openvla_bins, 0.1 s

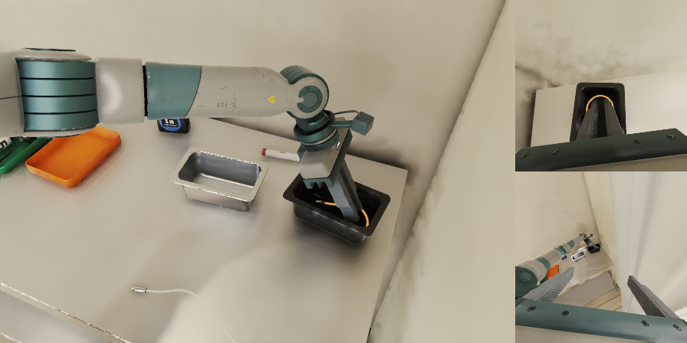R -276 143 -99, 49 -2 87, 59 75 -32, 128. L 175 71 768, 43 74 52, -38 67 -64, 15. Camera 650, -2 -70 -71

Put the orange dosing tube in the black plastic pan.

128 128 128 128 128 128 255 124 122 121 128 128 128 44
